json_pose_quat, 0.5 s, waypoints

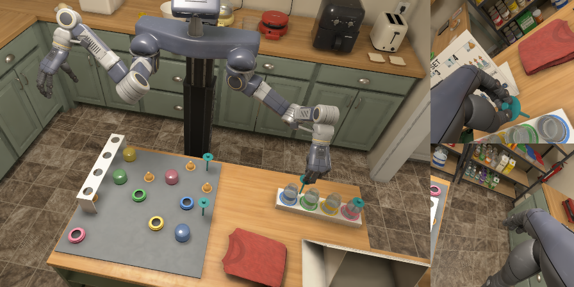R 400 -413 405, 0 0 -100, 91 -42 0, 96, tips 15 -12 123, 21 106 124, 4 106 125, -13 107 122, -28 104 102. L 480 521 237, 0 0 -100, -100 -6 0, 4, tips 14 -35 124, 24 -55 126, 6 -55 125, -10 -43 56, -22 -42 51. Base. Camera 1206 244 1113, -68 -7 -73, -17 98 7
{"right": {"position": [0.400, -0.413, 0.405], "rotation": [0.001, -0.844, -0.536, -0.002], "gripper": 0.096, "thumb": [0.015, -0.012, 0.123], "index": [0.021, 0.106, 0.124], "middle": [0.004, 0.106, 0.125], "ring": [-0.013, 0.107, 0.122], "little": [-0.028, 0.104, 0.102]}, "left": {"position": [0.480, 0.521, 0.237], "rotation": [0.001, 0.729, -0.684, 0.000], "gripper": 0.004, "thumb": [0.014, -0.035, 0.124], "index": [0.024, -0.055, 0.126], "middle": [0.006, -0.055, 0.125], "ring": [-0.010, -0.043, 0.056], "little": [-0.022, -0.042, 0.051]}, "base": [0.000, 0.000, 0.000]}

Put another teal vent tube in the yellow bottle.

{"left": {"position": [0.460, 0.651, 0.248], "rotation": [0.000, 0.760, -0.650, -0.002], "gripper": 0.000, "thumb": [0.017, -0.053, 0.118], "index": [0.022, -0.044, 0.122], "middle": [0.006, -0.051, 0.123], "little": [-0.021, -0.042, 0.051]}}
